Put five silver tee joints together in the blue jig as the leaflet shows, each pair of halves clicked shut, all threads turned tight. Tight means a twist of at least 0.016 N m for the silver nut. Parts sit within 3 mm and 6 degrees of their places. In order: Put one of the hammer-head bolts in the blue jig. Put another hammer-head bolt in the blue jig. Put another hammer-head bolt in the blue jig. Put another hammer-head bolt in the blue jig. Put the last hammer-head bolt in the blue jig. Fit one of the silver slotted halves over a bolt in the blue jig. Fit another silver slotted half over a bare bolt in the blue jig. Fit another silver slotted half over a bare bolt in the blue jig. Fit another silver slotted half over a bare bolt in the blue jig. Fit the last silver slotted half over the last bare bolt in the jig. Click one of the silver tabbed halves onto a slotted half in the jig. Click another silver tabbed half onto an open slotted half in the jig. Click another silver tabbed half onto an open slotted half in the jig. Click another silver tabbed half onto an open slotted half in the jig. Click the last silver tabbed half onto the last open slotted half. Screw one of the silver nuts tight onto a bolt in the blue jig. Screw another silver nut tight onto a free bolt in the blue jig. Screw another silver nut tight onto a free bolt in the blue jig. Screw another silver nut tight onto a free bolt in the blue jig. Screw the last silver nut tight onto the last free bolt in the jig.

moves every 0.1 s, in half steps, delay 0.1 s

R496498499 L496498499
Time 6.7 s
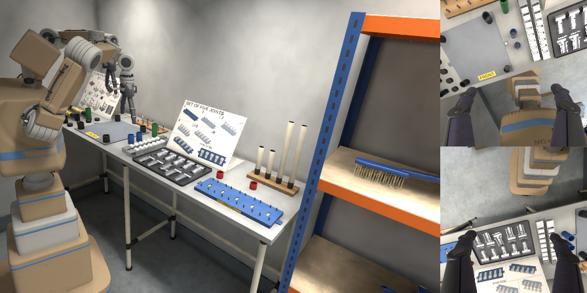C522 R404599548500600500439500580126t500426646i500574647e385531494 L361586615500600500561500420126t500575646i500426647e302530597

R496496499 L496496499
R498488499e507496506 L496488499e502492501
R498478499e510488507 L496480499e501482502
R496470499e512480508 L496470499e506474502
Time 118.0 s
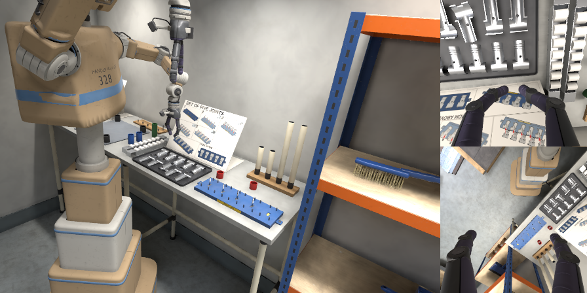C522 R470533463500600500499500600126t500426646i500574647e424468431 L444635608501600500422501562017t500517646i500484646e412538645

L454488591499502502500
L455490595499504502500
L460494599502504501500
L464496598502504499500
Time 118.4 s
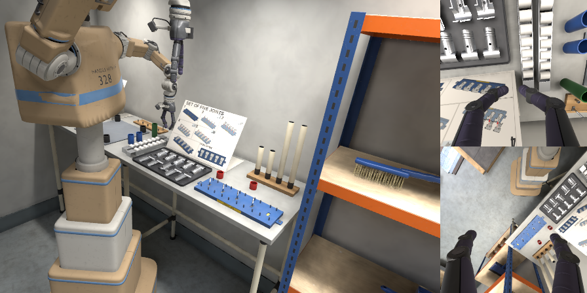C522 R470533463500600500499500600126t500426646i500574647e424468431 L435634628500600499423500563017t500517646i500484646e394534651

L465500596
L466504599500502500500
L468506599
L471508598502498501500
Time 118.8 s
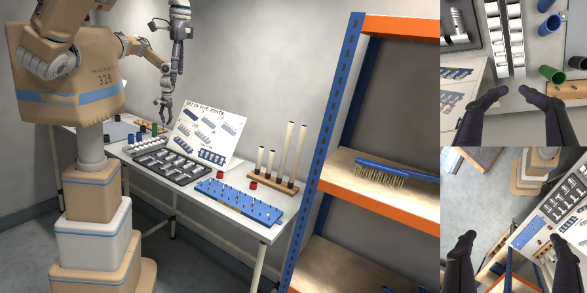C522 R470533463500600500499500600126t500426646i500574647e425468431 L428635650500600499424500565017t500517646i500484646e384531652

L471512596
L469518597502498499500
L471522590502496499500
L476526580
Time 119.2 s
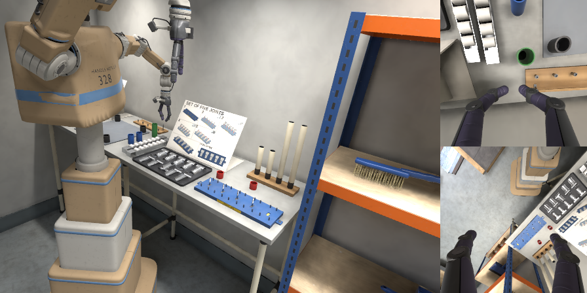C522 R470533463500600500499500600126t500426646i500574647e425468431 L421639672500600499423500564017t500517646i500484646e386533652

L480530563502498501500
L486532542502498501500
L492528523
L496518507
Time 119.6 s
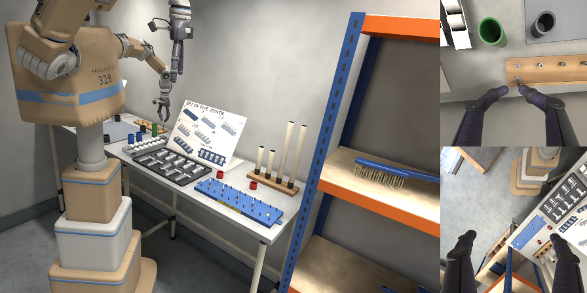C522 R470533463500600500499500600126t500426646i500574647e425468430 L418646685499600499422500562017t500517646i500484646e393539650

L496508499
hold
hold
hold
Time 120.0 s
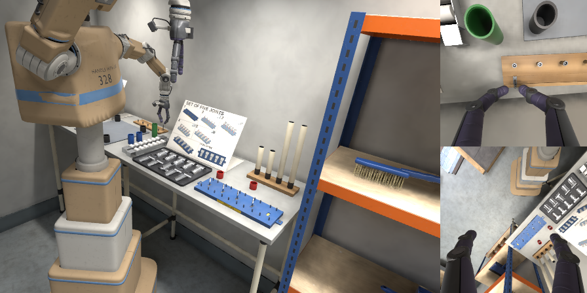C522 R470533463500600500499500600126t500426646i500574647e424468430 L418648686499600500422499562017t500517646i500484646e394540650

hold
hold
L499494496
L500494494
hold
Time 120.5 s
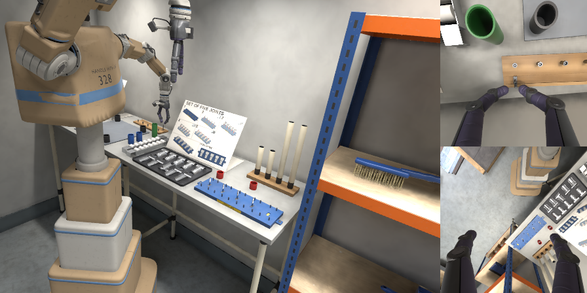C522 R470533463500600500499500600126t500426646i500574647e425468430 L418648685499600500422499562017t500517646i500484646e394540650

hold
L496504501
L495514505501500498500
L495522505
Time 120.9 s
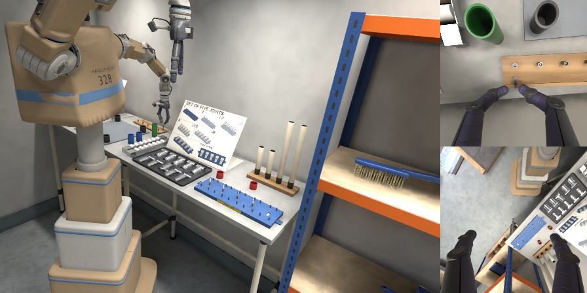C522 R470533463500600500499500600126t500426646i500574647e425468430 L418650686500600500422500562017t500517646i500484646e395541650

L497522503
L498516499
L499508498
hold
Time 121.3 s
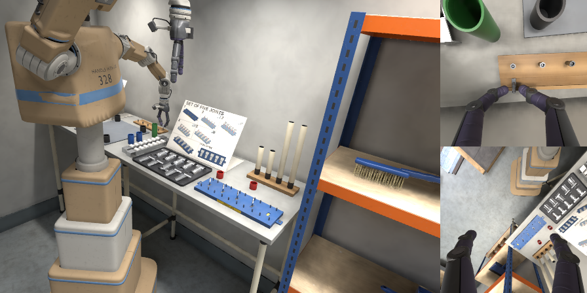C522 R470533463500600500499500600126t500426646i500574647e424468430 L418654687500600500422500562017t500517646i500484646e397545649

L497498497
L497496497500498500500
hold
hold
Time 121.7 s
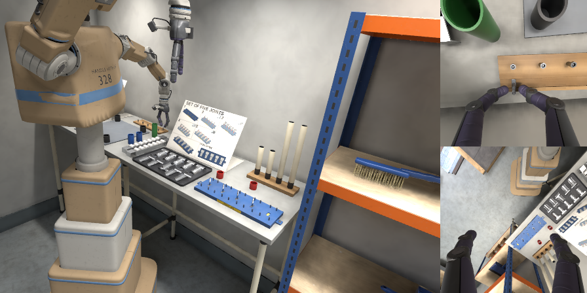C522 R470533463500600500499500600126t500426646i500574647e424468430 L418654687500600500421500562017t500517646i500484646e397545649

L498496499t500496500i500505500
hold
Lt500496500
Lt500496500i500505500
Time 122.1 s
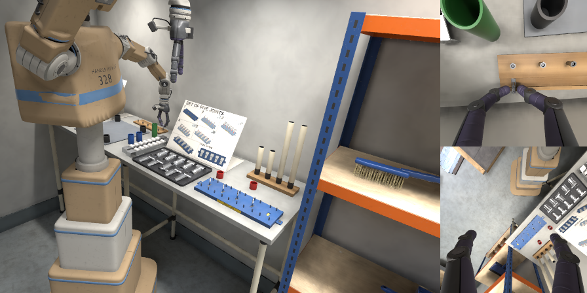C522 R470533463500600500499500600126t500426646i500574647e424468430 L418654687500600500421500562009t500513646i500488646e397545648

L499494498t500496500i500505500
L499492498t500496500i500505500
Lt500498500i500502500
Lt500498499i500505498
